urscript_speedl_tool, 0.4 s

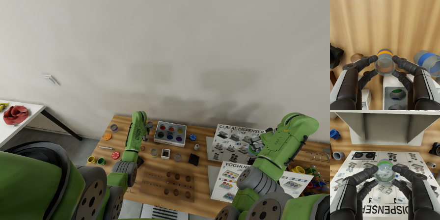R 535 625 238, 0 100 0, -99 0 11, 30, tips 19 -22 146, 18 24 146, -18 23 147, -18 -24 147. L -160 808 402, 0 100 0, 20 0 98, 31, tips 19 23 146, 18 -24 146, -18 -23 146, -18 23 146. Base. Camera 876, 0 77 64, 100 0 0

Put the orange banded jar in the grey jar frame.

speedl(in_tool([0.000, 0.000, 0.000, 0.00, 0.00, 0.00]), a=5) # right
rq_move(226) # right
set_thumb([0.000, 0.000, 0.000]) # right
set_index([0.000, 0.000, 0.000]) # right
set_middle([0.000, 0.000, 0.000]) # right
set_ring([0.000, 0.000, 0.000]) # right
speedl(in_tool([-0.013, 0.011, -0.092, 0.00, -0.02, 0.00]), a=5) # left
rq_move(223) # left
set_thumb([0.000, 0.004, 0.002]) # left
set_index([0.000, -0.003, 0.003]) # left
set_middle([0.000, -0.005, 0.003]) # left
set_ring([0.000, 0.004, 0.002]) # left
set_base([0.000, 0.000, 0.000])
